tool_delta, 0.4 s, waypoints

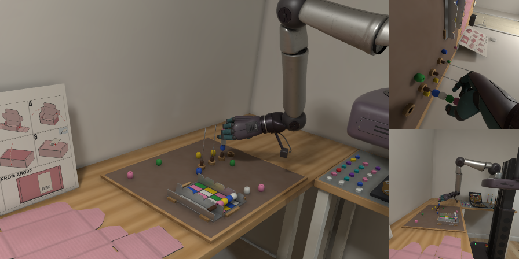R 151 485 1259, -53 44 73, -81 0 -59, 20, tips 15 22 124, 15 72 125, 6 44 74, -10 40 66, -21 39 59. Base. Camera 593, 3 35 94, 100 -9 0

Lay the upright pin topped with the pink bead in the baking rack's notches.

R501500503499499500496t500505500i500496500m500499499r500500499l500500500 B500500500
